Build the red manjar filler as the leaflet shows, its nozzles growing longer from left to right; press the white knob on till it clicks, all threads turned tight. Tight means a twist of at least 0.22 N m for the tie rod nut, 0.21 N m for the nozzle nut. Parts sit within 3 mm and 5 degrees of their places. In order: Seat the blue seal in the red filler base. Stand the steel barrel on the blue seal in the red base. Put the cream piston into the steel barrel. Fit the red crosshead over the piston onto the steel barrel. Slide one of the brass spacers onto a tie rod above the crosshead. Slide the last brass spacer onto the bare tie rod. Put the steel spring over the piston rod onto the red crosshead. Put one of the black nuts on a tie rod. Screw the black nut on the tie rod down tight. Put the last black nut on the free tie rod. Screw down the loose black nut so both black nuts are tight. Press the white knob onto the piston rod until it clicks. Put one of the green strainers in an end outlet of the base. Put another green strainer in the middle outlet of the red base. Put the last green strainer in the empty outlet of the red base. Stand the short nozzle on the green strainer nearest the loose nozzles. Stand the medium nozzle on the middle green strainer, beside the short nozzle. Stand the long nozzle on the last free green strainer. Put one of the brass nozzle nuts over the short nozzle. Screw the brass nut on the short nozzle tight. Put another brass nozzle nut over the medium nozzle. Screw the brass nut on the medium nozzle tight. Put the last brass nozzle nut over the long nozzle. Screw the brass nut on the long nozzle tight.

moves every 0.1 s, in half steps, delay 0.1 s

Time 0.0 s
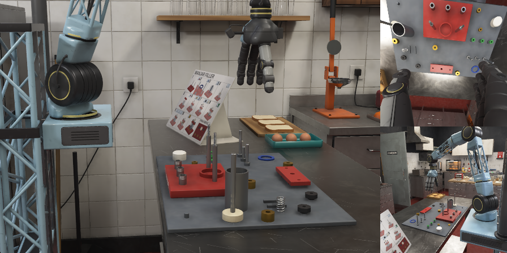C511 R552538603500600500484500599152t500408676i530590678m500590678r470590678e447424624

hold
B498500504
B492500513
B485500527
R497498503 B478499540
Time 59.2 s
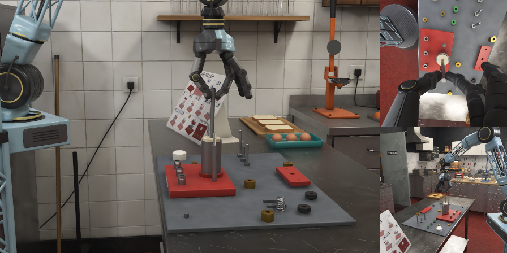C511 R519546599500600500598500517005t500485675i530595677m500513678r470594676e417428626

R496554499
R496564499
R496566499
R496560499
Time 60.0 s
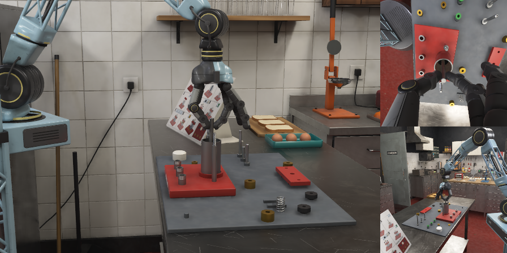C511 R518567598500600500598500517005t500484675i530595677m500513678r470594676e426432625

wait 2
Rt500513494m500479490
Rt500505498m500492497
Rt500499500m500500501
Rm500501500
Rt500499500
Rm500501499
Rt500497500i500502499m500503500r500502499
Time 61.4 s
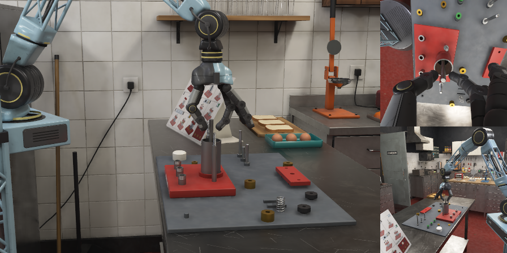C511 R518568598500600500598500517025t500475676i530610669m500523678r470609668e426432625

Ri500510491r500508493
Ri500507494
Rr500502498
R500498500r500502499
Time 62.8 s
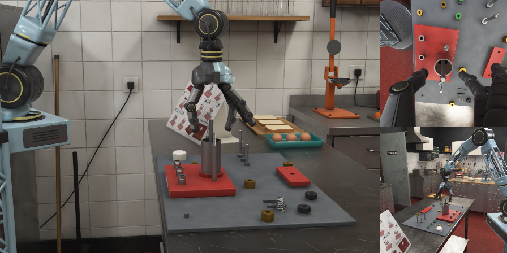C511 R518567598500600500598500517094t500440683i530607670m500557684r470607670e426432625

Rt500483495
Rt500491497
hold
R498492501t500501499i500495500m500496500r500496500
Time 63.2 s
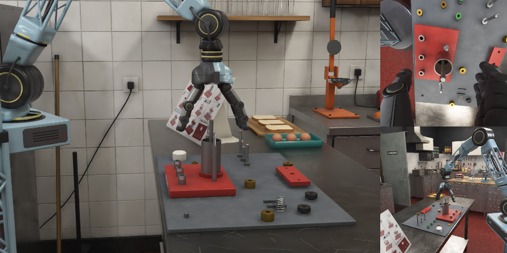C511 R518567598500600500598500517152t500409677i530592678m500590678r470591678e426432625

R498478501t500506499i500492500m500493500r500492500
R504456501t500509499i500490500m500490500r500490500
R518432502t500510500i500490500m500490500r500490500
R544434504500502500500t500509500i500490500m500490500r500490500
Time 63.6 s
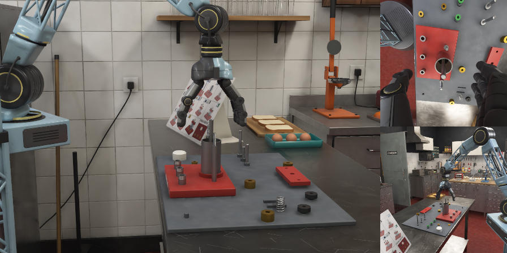C511 R518563598500600500598500517145t500414676i530583678m500583678r470583678e424431625

R575462508t500508500i500490500m500489500r500489500
R601494512501504502500t500507500i500490500m500489500r500489500
R613512514t500506500i500489500m500489500r500489500
R610518513500504500500t500507500i500489500m500489500r500489500
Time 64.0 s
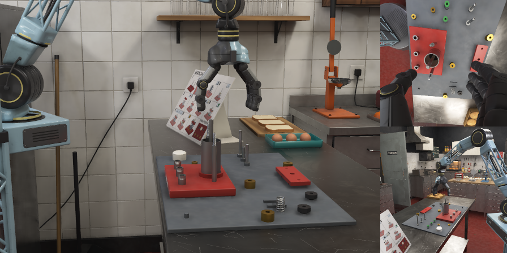C511 R532553600500600500599500516122t500424677i530571679m500570678r470570678e431434626

R608520513499504498500t500507499i500489500m500489500r500488500
R610522513499504498500t500508499i500489500m500489500r500488500
R608524513t500509499i500489500m500489500r500488500
R602534513499502498500t500509500i500489500m500490500r500495500
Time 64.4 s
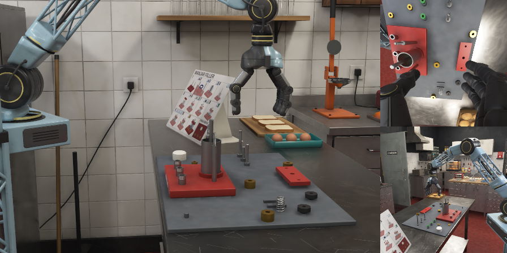C511 R555557602499600500599501513101t500432676i530558678m500557678r470556678e450448626

R591548511499504498500t500510500i500496500m500495500r500495500
R573566509t500511500i500495500m500496500r500496500
R551582506t500511500
R528592503t500501500i500498500r500498500
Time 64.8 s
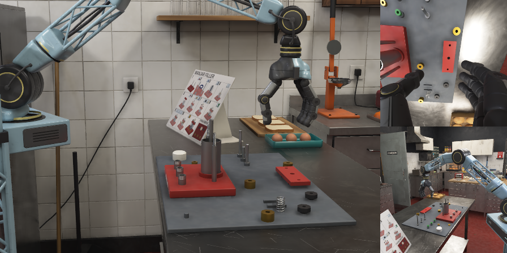C511 R575567604498600500599502511083t500442676i530549678m500548678r470549678e466465626

R511594502t500511499i500492499m500492499r500492499
R503594501t500502500i500499500m500499500r500499500
R498588501i500499500r500499500
R497576499t500501500i500503500r500503500
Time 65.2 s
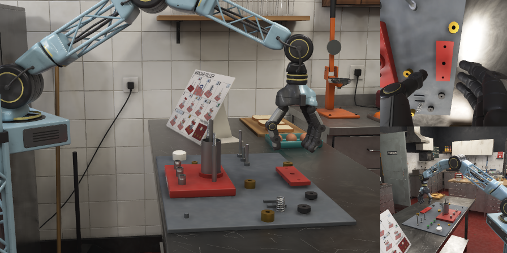C511 R579586605499600500599501511069t500451676i530543678m500543678r470544678e473475625

R499552498t500501500m500502500r500502500
R498528501
R500510500
hold
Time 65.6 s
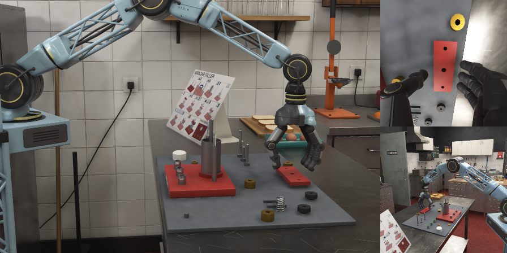C511 R579599605499600500599501511072t500451676i530546678m500546678r470546678e476479625

hold
hold
R498508501
R500518500
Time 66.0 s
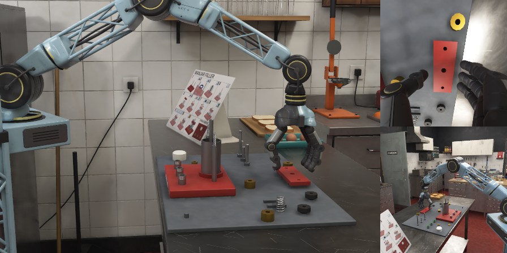C511 R579599605500600500599500511072t500451676i530546678m500546678r470546678e476479625

R502530499
R502534499
R500526500
R500514500
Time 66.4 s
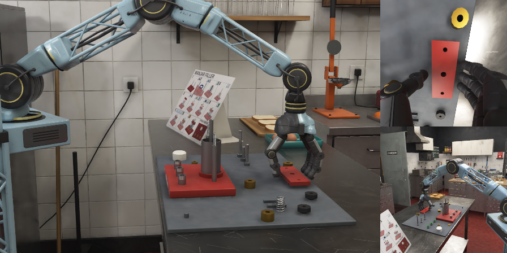C511 R579605605499600500599501511072t500451676i530546678m500546678r470546678e478482625

hold
hold
R500500500
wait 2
Rt500504500i500496500m500496500r500497500
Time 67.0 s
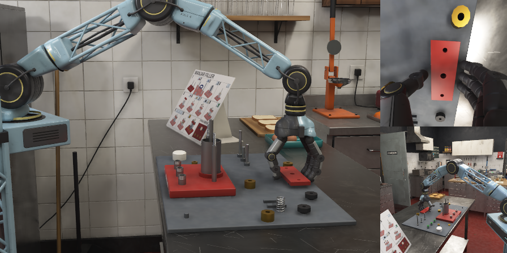C511 R579606605500600500599500511072t500451676i530546678m500546678r470546678e479483625

Rt500505500i500495500m500495500r500495500
Rt500505500i500495500m500495500
Rt500505500i500495500m500495500r500495500
Rt500505500i500495500m500495500r500495500
Rt500505500i500495500m500495500r500495500
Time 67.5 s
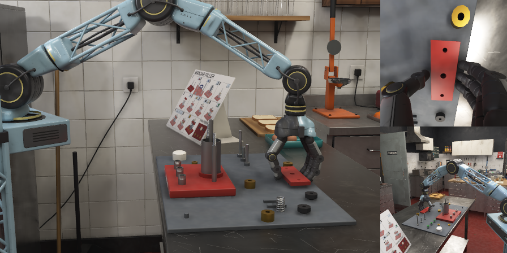C511 R579606605500600500599500511063t500455676i530541678m500541678r470542678e479483625

Rt500505500i500495500m500495500r500495500
Rt500505500i500495500m500494500r500495500
Rt500501500i500499500m500499500r500500501
Rt500508498i500497499m500496499r500497499
Rt500516496i500493498m500493498r500494498
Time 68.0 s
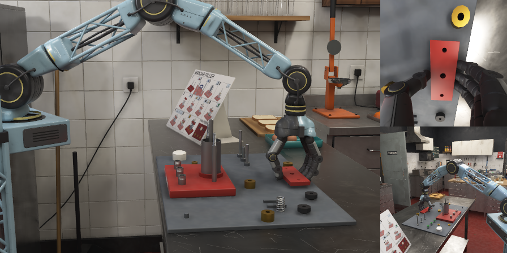C511 R579607605500600500599500511054t500460676i530537678m500536678r470537678e479483625

Rt500521494i500490497m500490497r500490497
R500494500t500520495i500490498r500491498
R500482500t500520495i500489498m500489498r500490498
R494460500
R483438500
R465422497
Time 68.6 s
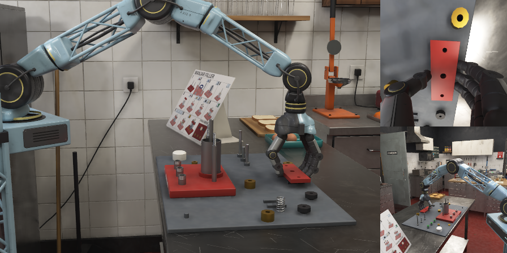C511 R578603605499600500599501511052t500460675i530536678m500536678r470536678e477481625

R447416493
R433416491
R430416493
R430416493
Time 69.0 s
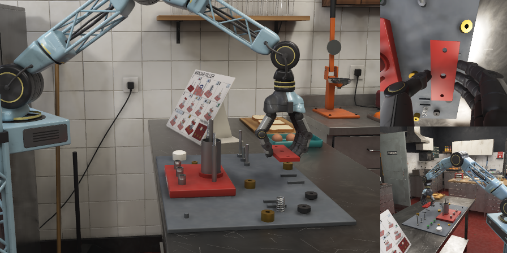C511 R568587603500600500599500511052t500460675i530536678m500536678r470536678e467465625

R430416493
R430414493
R432414494
R432416494
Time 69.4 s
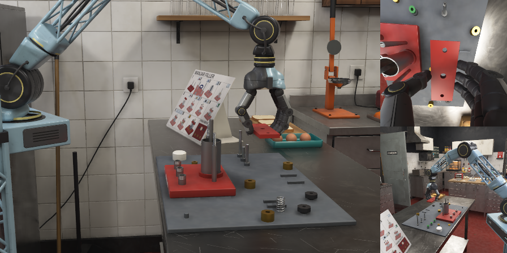C511 R553569602501600500599500511052t500460675i530536678m500536678r470536678e452449626

R430416493
R436434492
R449468494
R467502497
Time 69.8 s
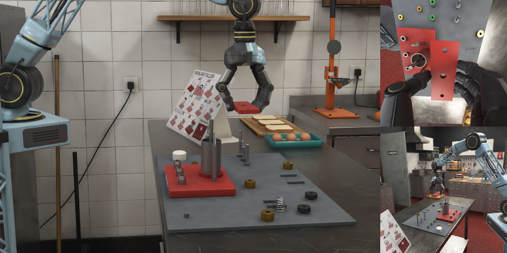C511 R539553601501600500599499511052t500460675i530536678m500536678r470536678e436437626

R487520498
R496520499
R500512500
hold
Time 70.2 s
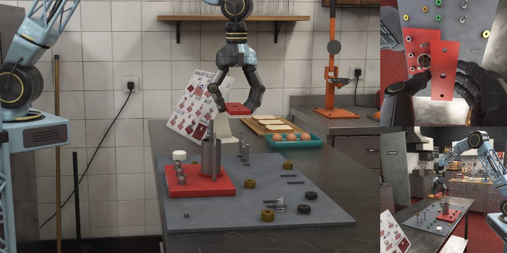C511 R535555600500600500599500511052t500460675i530536678m500536678r470536678e434436626

hold
R500496500
hold
hold
hold
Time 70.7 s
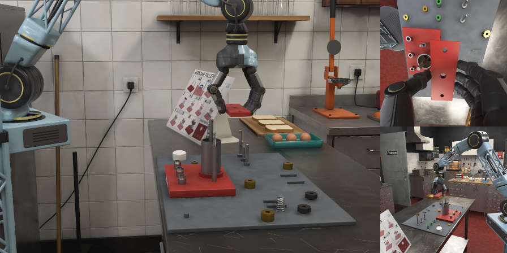C511 R535556600500600500599500511052t500460675i530536678m500536678r470536678e434436626

R487498500
R472500497
R449500494
R436500492500502500500
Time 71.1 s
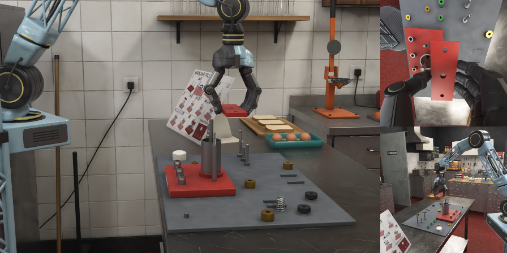C511 R531556600500600500599500511052t500460675i530536678m500536678r470536678e432435626

R434502493
R443506494
R467512497
R489516498
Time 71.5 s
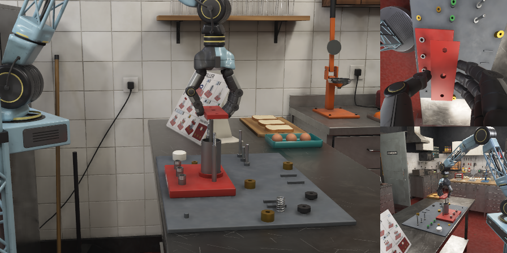C511 R518557598500600500599500510052t500460675i530536678m500536678r470536678e423430626

R500514500
R500512500
R498512501
R500516500
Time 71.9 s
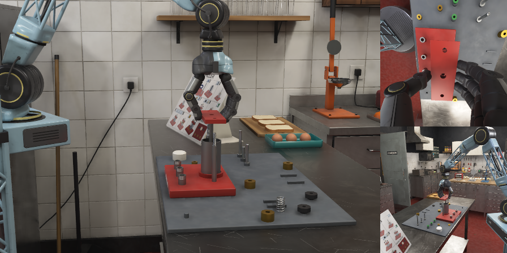C511 R518561598500600500599500510052t500460675i530536678m500536678r470536678e423430626

R501520502
R501520502
R500518500
R500516500
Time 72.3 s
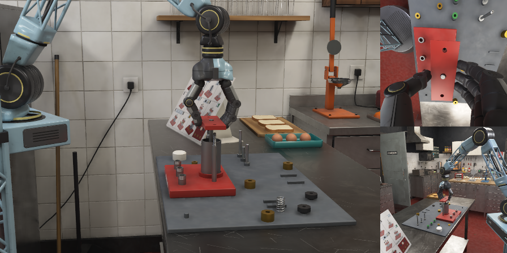C511 R518565598499600500599501510052t500460675i530536678m500536678r470536678e425431626

R500518500
R500522500
R500530500
R500536500
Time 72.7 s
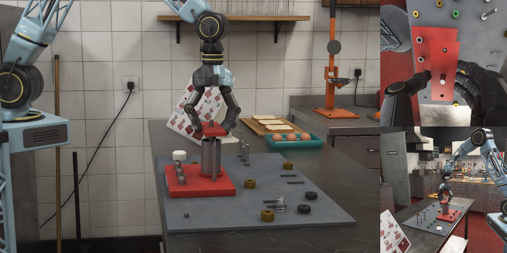C511 R518570598499600500599501510052t500460675i530536678m500536678r470536678e428433626

R500530500
R498520501
hold
R500500500
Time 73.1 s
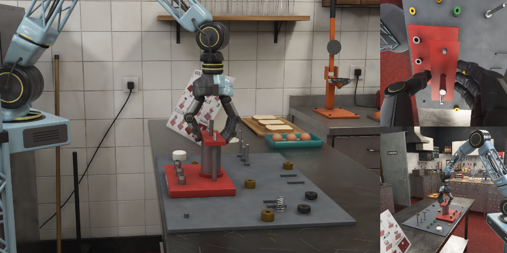C511 R518576598499600500599501510052t500460675i530536678m500536678r470536678e431435625

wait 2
Rt500515497i500492499m500492499r500492499
Rt500505500i500497500m500497500r500497500
Rt500499500i500501500m500501500r500501500
hold
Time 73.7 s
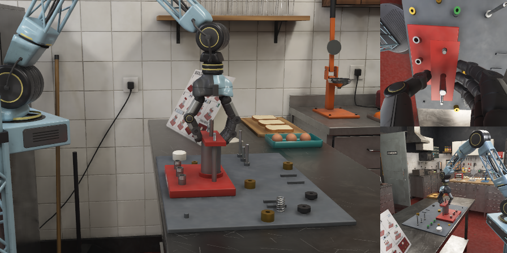C511 R518576598500600500599500510053t500460676i530537678m500537678r470537678e431435625

Ri500501500m500501500r500501500
Rt500500499i500501500m500501500r500501500
Rt500498500i500503500m500503500r500503500
Rt500493500i500507500m500507500r500507500
Rt500491500i500508500m500508500r500508500
Rt500494500
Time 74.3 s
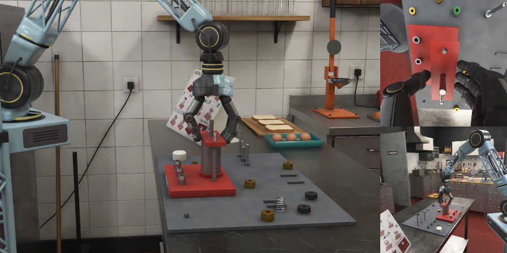C511 R518576598500600500599500510060t500457676i530540678m500540678r470540678e431435625

Rt500498500
hold
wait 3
R500494500
R500486500
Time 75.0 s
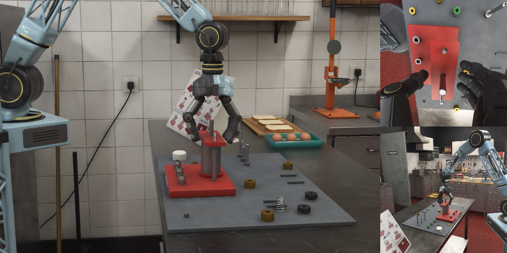C511 R518576598500600500599500510071t500451676i530546678m500546678r470546678e431435625

R498474501
R498468501
R500472500
R500482500
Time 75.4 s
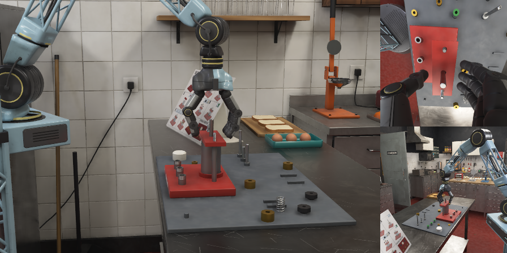C511 R518571598500600500600500510071t500451676i530546678m500546678r470546678e429433626

R500490500
hold
hold
hold
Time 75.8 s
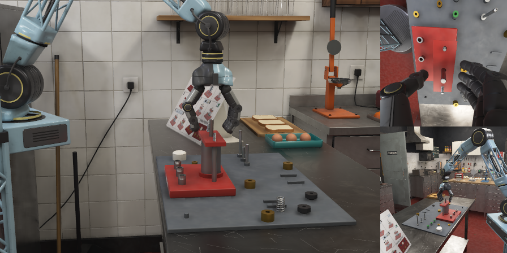C511 R518568598500600500599500510071t500451676i530546678m500546678r470546678e427432626

Rt500498501i500505501m500503500r500505501
R500500500t500487504i500518501m500513502r500518501
Rt500471504i500553494m500529503r500550496
Rt500462500i500558489m500533501r500563486
Ri500557479m500532497r500552483
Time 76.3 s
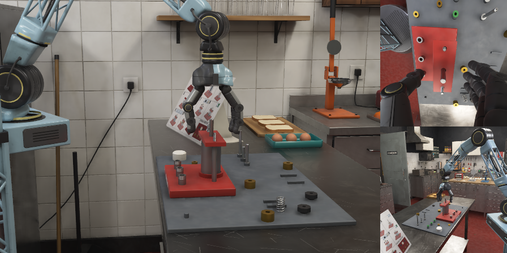C511 R518569598500600500599500510108t500434680i530579679m500566682r470578679e427433626

Rt500483497i500530484r500531484
Rt500490497i500517488r500517488
Rt500493498m500503499
Rt500495499
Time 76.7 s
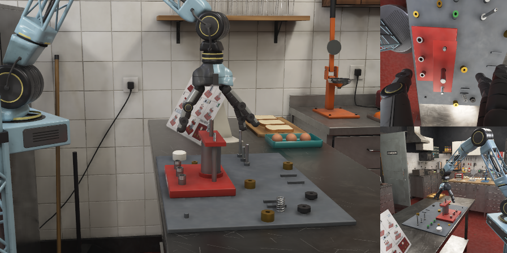C511 R518569598500600500599500510152t500411677i530620661m500590678r470622659e427433626

R500494500t500502499i500504496m500496500
R500482500t500508500m500493500
R496476512500494500500t500511500m500490500
R491476530500484500500t500510499m500490499
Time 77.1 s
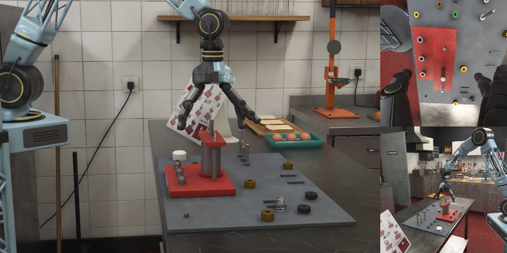C511 R518566598500600500599500510148t500413677i530621660m500585678r470623658e426432626

R487494555500472500500t500509499m500490499
R482518578500460500500t500508500m500490500
R478538590500454500500t500506500m500490500
R479542592500452500500t500506500m500489501
